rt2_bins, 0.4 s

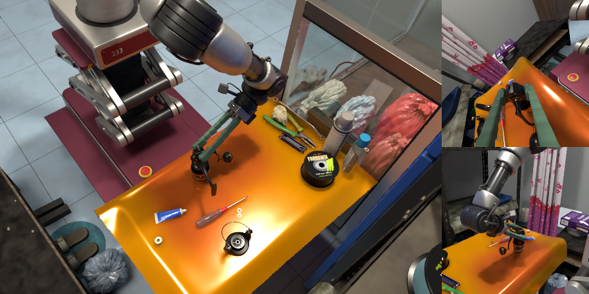R 469 -9 123, -1 -85 -53, -87 27 -42, 41. Camera 898 -342 909, -42 40 -82, 64 77 4

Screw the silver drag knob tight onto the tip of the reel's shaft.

0 126 124 128 127 128 209 171
